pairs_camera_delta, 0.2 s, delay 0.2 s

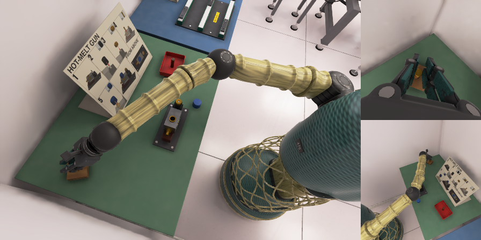R -391 160 703, -74 48 47, -31 -86 41, 18. Camera 825, 12 -45 -88

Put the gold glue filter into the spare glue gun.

position x=+0 y=+0 z=+2 rotation rx=+0.1 ry=+0.0 rz=+0.0 grip=-18
